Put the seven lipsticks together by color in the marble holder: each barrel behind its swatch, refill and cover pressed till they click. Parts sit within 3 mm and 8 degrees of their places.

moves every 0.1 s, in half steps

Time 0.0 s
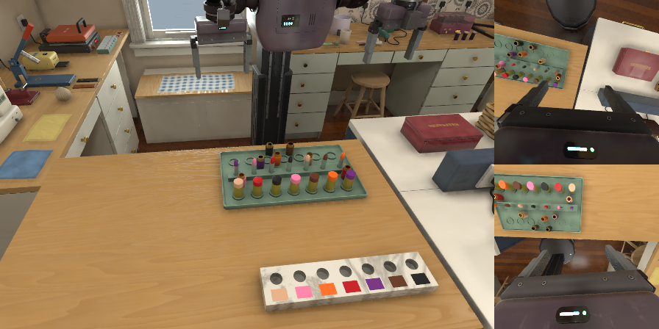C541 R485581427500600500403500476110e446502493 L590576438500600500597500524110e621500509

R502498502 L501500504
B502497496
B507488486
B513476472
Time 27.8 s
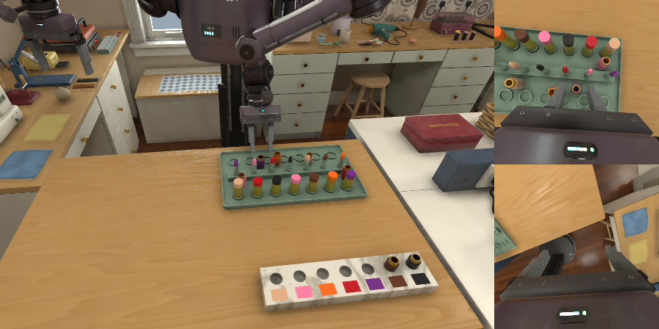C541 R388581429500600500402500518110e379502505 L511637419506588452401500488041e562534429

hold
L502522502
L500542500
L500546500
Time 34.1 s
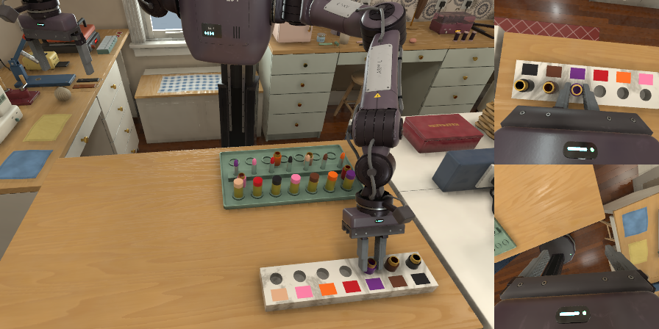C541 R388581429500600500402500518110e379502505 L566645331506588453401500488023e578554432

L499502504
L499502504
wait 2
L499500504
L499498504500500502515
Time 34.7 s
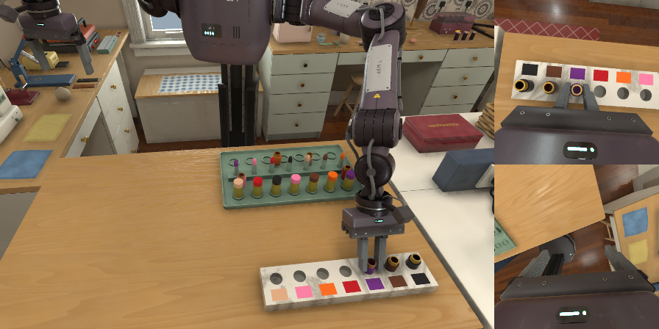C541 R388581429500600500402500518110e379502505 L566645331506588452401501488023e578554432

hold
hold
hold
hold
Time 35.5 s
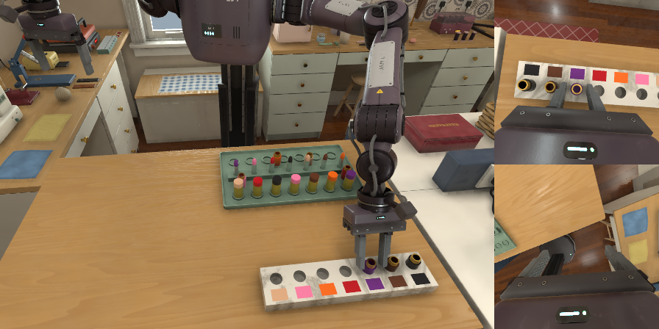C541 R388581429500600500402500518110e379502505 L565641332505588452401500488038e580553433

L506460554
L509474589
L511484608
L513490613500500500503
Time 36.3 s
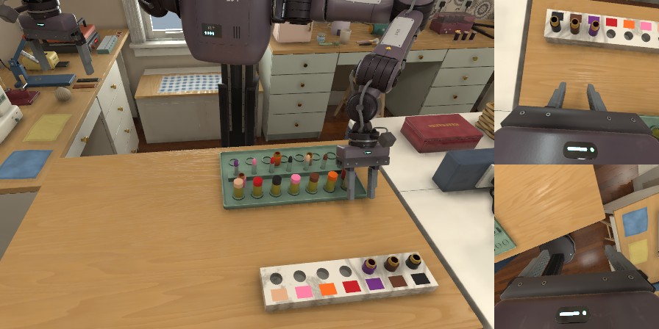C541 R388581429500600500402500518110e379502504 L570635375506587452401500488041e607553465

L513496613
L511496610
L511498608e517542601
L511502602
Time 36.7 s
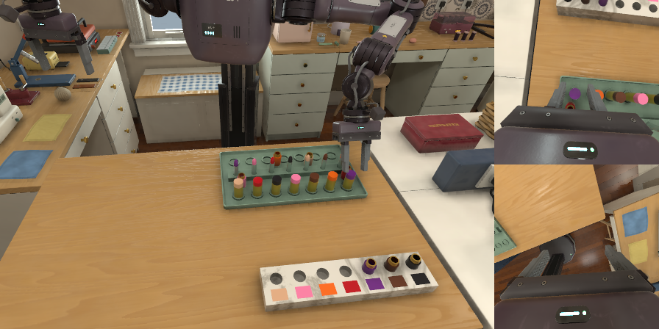C541 R388581429500600500402500518110e379501504 L572634399505588452401500488041e614561488

L505508578
L504516552
L501512525
L500504508
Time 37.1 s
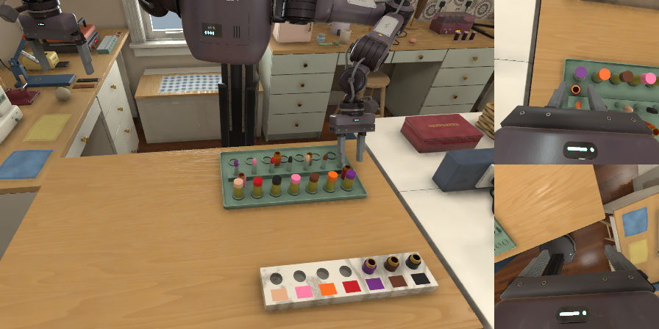C541 R388581429500600500402500518110e379501504 L573637408505588452401500488041e614566501

hold
hold
L499520504
L499542504
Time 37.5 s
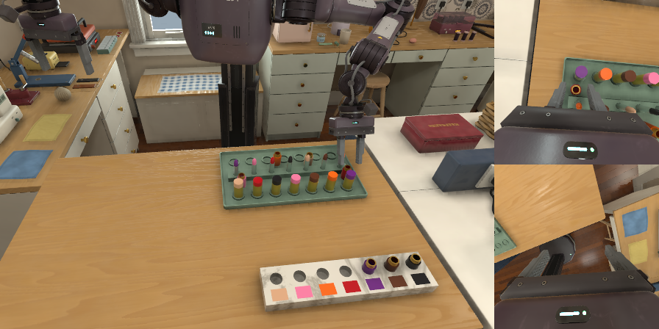C541 R388581429500600500402500518110e379501504 L573640408505588453401500488041e614566501

L501546504
L500538502
L500522502
hold
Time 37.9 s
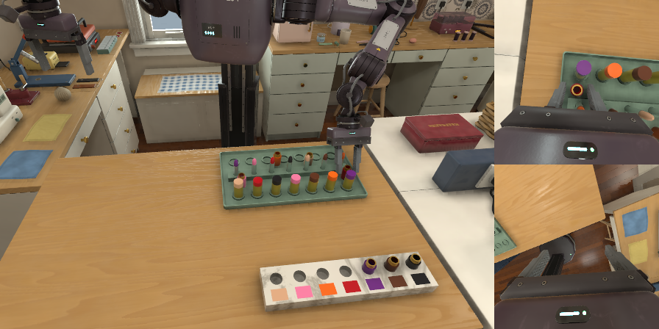C541 R388581429500600500402500518110e379501504 L573647408505588453401500488041e614565499

hold
L499498504500500500460
hold
hold
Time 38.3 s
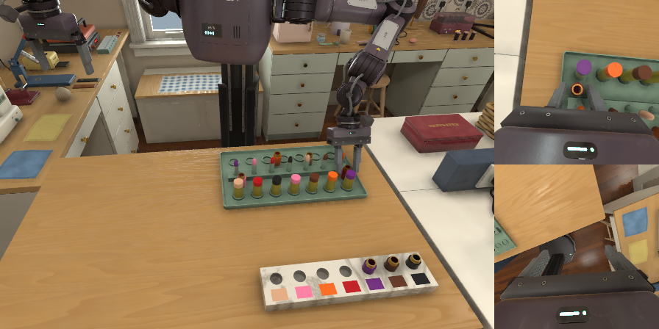C541 R388581429500600500402500518110e379501504 L573647408505588453401500488035e614565500

hold
hold
hold
L500494502
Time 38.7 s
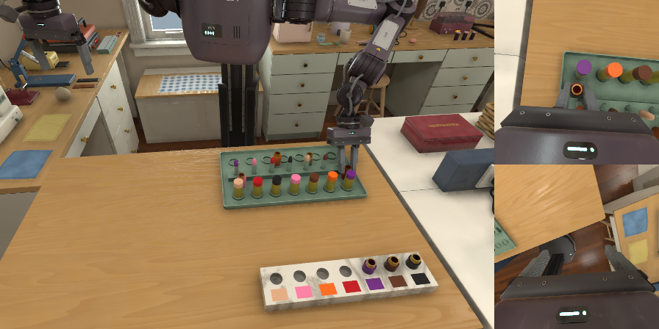C541 R388581429500600500402500518110e379501504 L573647408505588453401500488023e614565500

L500474502
L498448500
L496422497
L497406493
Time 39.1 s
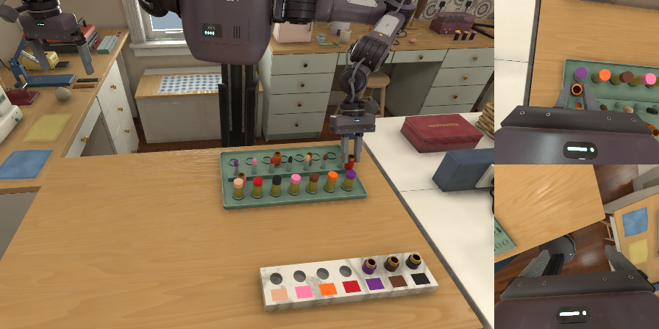C541 R388581429500600500402500518110e379501504 L573634408505588452401499488023e614565501

L493410474
L485428450
L479464422
L474498405
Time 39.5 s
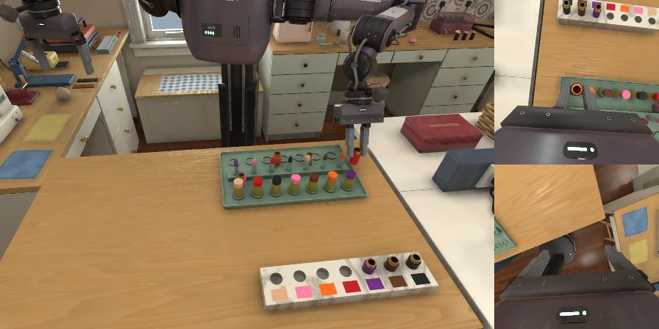C541 R388581429500600500402500518110e379501504 L570622394505588453401500488023e614560487

L473514399
L473514399
L471514400e458468402
L471514400e450470403
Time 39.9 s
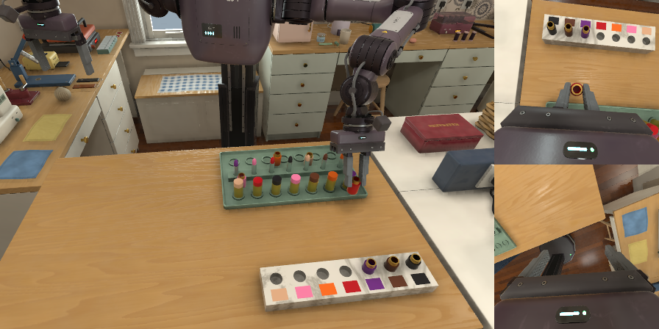C541 R388581429500600500402500518110e379502504 L564626371506588453401500488023e607552464

L473512397
L473516399
L473516397
L475514399
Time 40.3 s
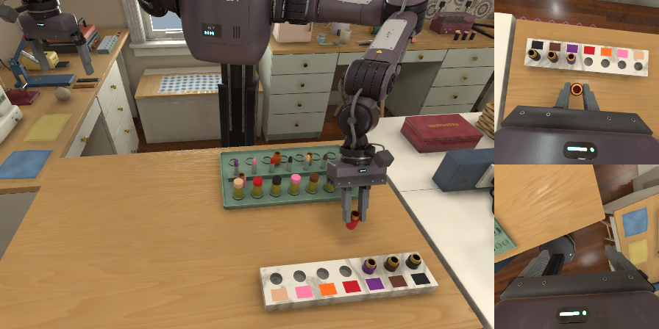C541 R388581429500600500402500518110e379501505 L558630348505588453401500488023e593550445

L476514402
L477516410e413512434
L484522436e426510451
L493526464e451516470
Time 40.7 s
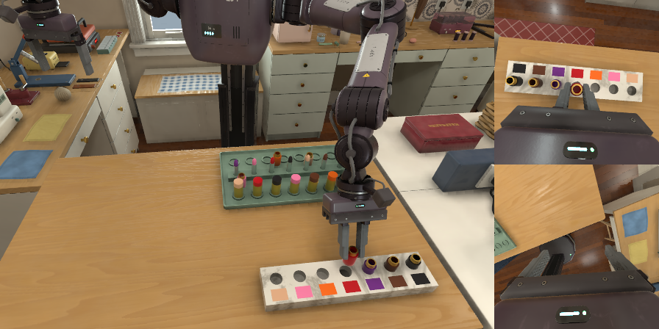C541 R388582428500600500402500518110e379502505 L553635331506588453401500488023e577551432

L500520488
L502508500
hold
L502500502
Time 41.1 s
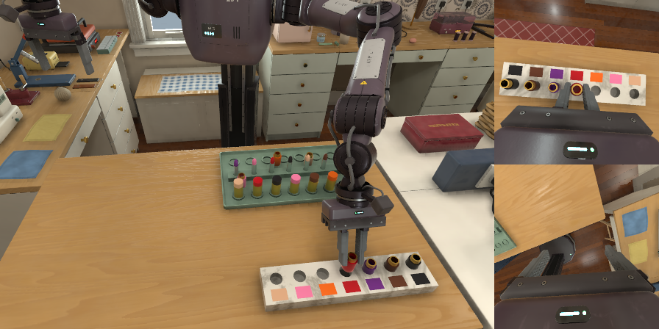C541 R388581429500600500402500518110e379502505 L553637330505588453401500488023e575553430

hold
hold
L499506504
L501512506
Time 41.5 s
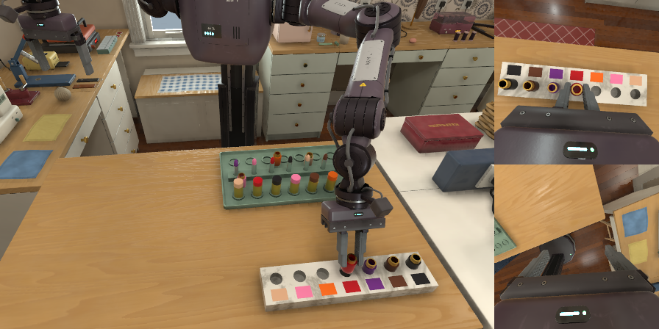C541 R388581429500600500402500518110e379502505 L553638330506588453401500488023e574553430

L501514504
L502512502
L499512504
L499514504
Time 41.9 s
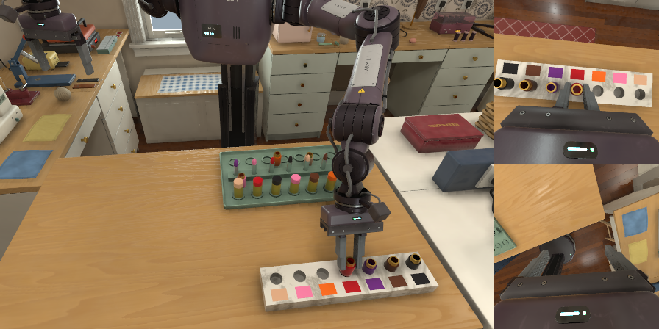C541 R388581429500600500402500518110e379502505 L553641330506588453401500488023e574555430

L499516504
L500516502
L500512502
L499508504
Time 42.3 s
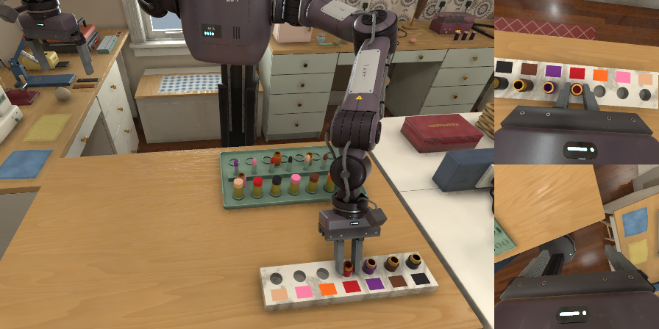C541 R388581429500600500402500518110e379502505 L553645330506588453401500488023e573557430

L501502504
hold
hold
L501502504500500500515
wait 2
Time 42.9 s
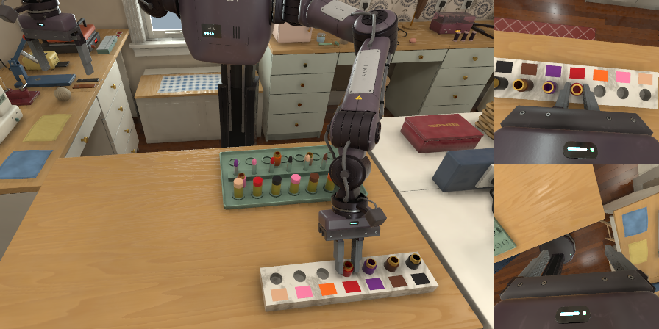C541 R388581429500600500402500518110e379502505 L553645330506588452401500488023e574557430

hold
hold
hold
L499484504
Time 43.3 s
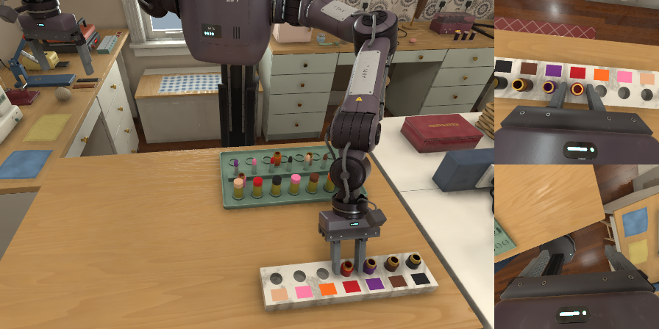C541 R388581429500600500402500518110e379502505 L553646330506588452401500488038e574557430

L498462510
L491454533500494500500
L481462568500480500500
L473474595500472500500
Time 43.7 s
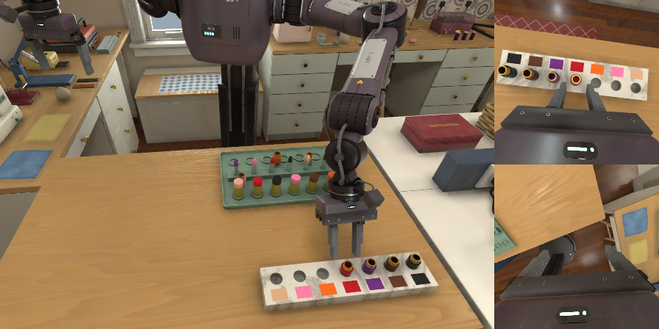C541 R388581429500600500402500518110e379502505 L551638337509588453402500481038e579553433

L469480604500470500500
L469484604500468500500
L469488606502468498500e502492502
L469490606502468498500e493488496
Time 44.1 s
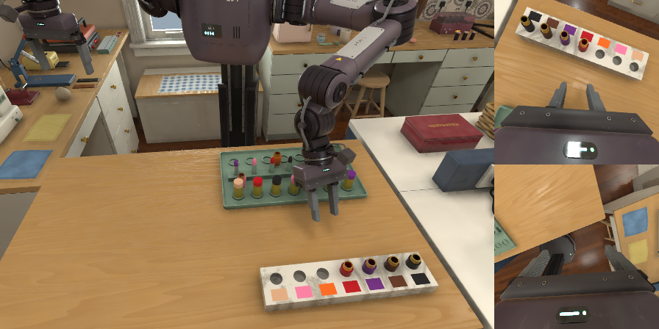C541 R388581429500600500402500518110e379501505 L544634360519588456409500459038e585551437

L469488606500468500500e482472490
L469488608500470500500e470454486
L469488608502470500500e455444481
L469490608502468500500e443440479
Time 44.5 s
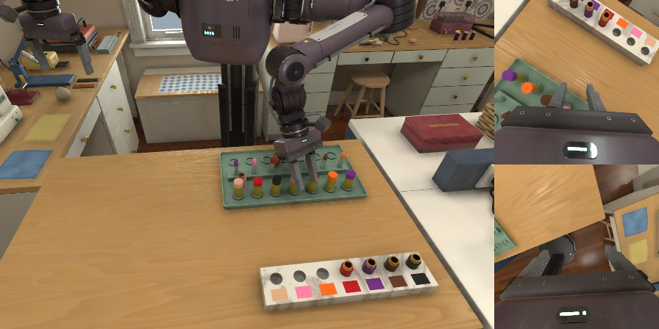C541 R388581429500600500402500518110e379502505 L537632383528588461420499440038e580542435

L469490608502466498500e433438479
L469490608502468498500e426442481
L468492610502468498500e426450483
L471502608502468500500e415454487
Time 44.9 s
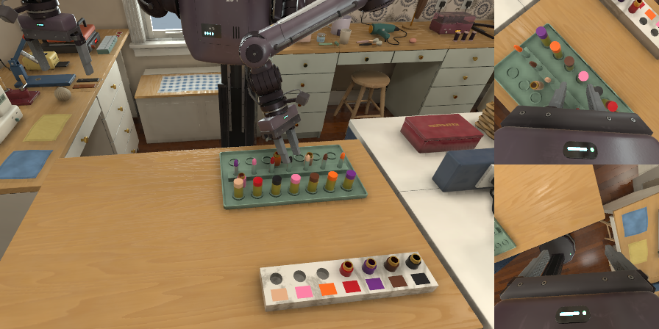C541 R388581429500600500402500518110e379502505 L530629406537588469436499423038e565530431

L472516602502468500500e404458489
L480526582502474498500e410472492
L488536551e432488493
L495532524502496500500e456498495
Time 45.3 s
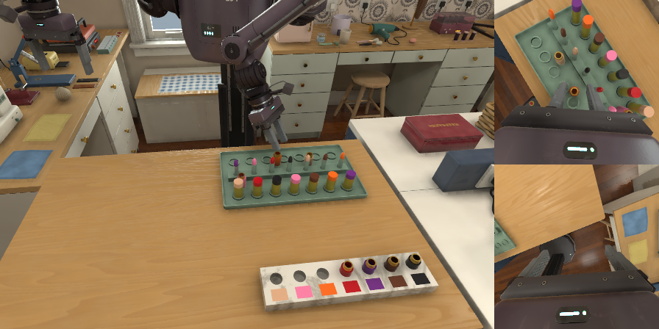C541 R387582429500600500402500518110e379502504 L525635423542587476450500413038e547523430

L500516508
hold
hold
hold
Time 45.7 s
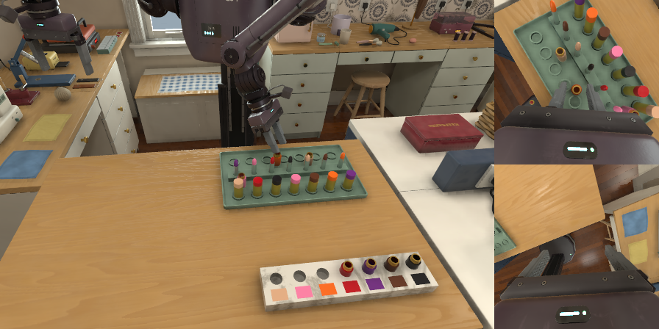C541 R388581429500600500402500518110e379501505 L525637424542588477451500413038e545523429

hold
hold
L502500500
hold
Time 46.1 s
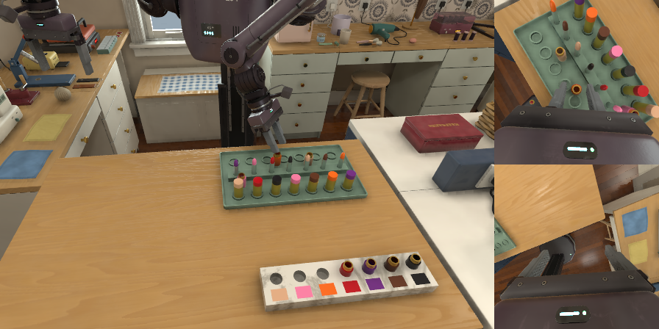C541 R388582429500600500402500518110e379502505 L525637424542588477451500413038e545523429

L504500501
hold
hold
L502520502
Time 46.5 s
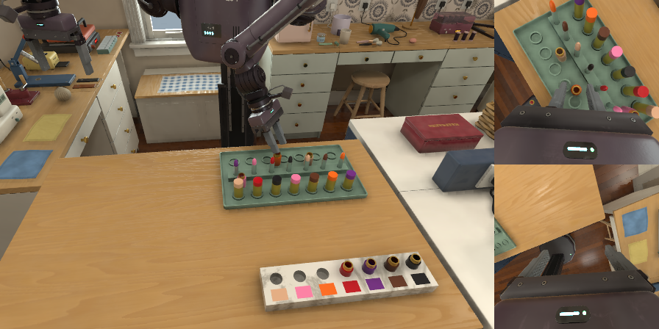C541 R388582429500600500402500518110e379502505 L525637424542588477451500413038e545523429

L500542500
L500546500
L502540500
L502524502
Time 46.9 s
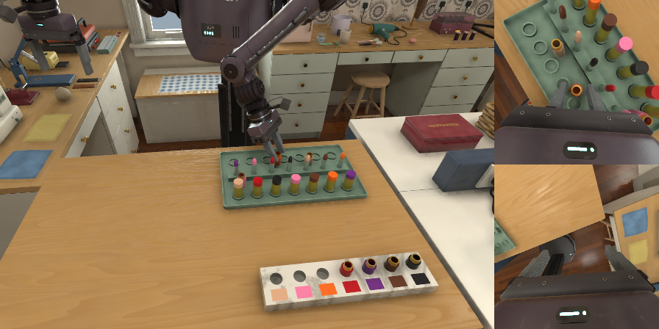C541 R388582429500600500402500518110e379501504 L525646423542588477451501413038e542530426

hold
hold
L504498503500500500462
hold
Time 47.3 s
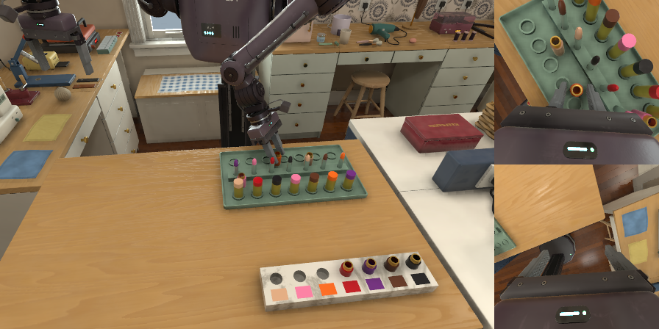C541 R388581429500600500402500518110e379502505 L525647424542588477451500413038e542531426

hold
hold
hold
hold
L502494502
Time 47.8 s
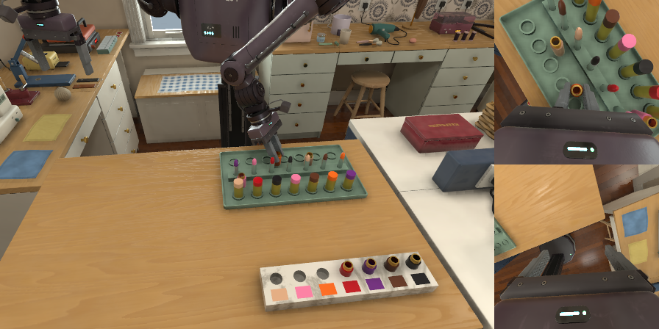C541 R388582429500600500402500518110e379502505 L525647424542588477451501413023e542531426

L502476502
L502452500498502500500
L502428490500512500500e529444528
L505416474500522500500e544436537
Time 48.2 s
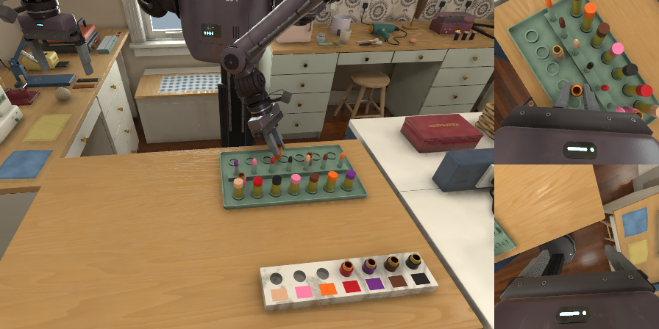C541 R388582429500600500402500518110e379502505 L525637422541588475448500415023e546524429

L510428449500526500500e554448537
L515450423500526500500e553468529
L518478406500526500500e546490517
L520498396500528500500e540510506
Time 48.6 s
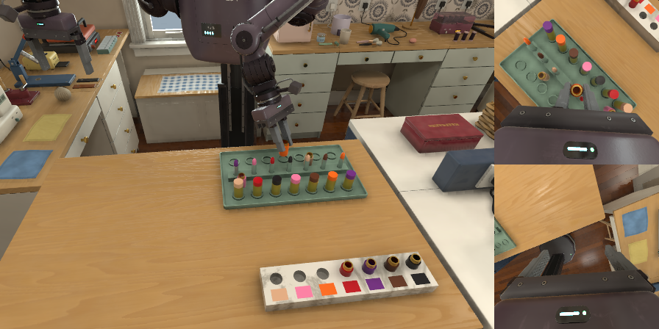C541 R388581429500600500402500518110e379502504 L527626407535588468432501427023e557516436

L518506396498528500500e550534494
L518508398498528502500e559554489
L520510400498528502500e559566489
L520508400498528500500e553572490
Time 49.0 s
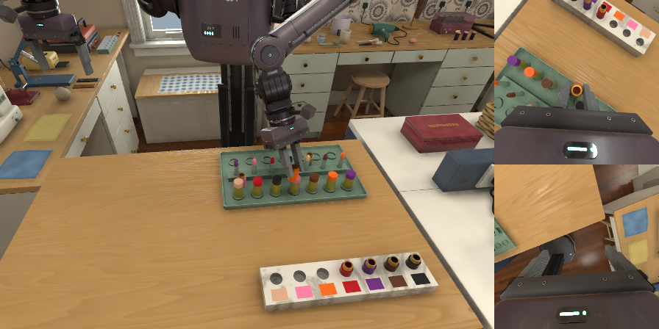C541 R388582429500600500402500518110e379502505 L531628384527588461418500443023e569526435

L518508398498528500500e540568492
L518508398498528500500e530562494
L518508400498528500500e514546492
L518508400500528500500e498540487
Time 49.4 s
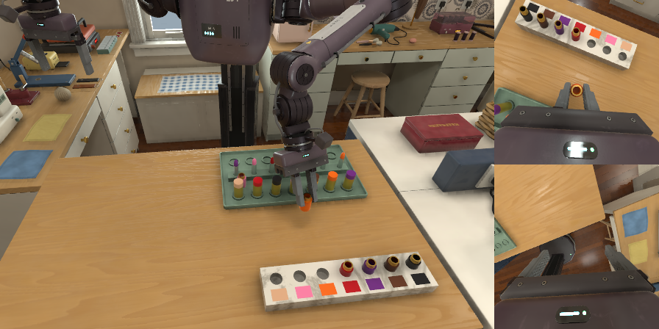C541 R388581429500600500402500518110e379502505 L536630361519588456408501461023e575538433

L516508399500528502500e485532483
L513510401498528502500e472526478
L513510403498528500500e466534477
L511512412498526500500e462544474
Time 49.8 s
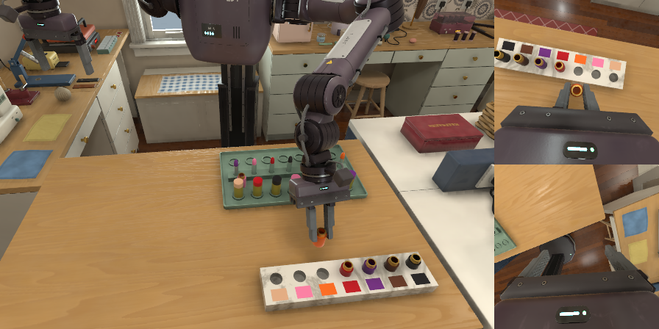C541 R388581429500600500402500518110e379502505 L539632338510588453402501481023e571545430

L508520438500516502500e461536478
L503524464500506502500
L501518486
L498508500
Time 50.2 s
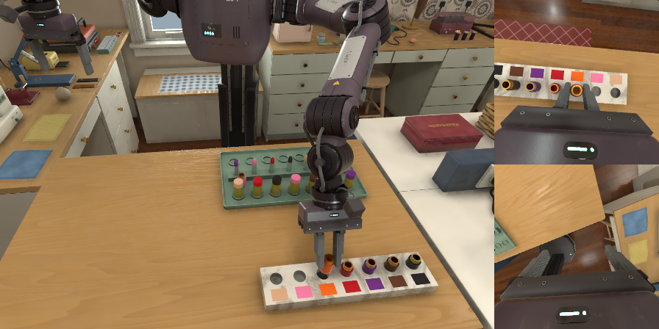C541 R388582429500600500402500518110e379501505 L541637328506588453401500488023e566550426

L497502504
hold
hold
hold
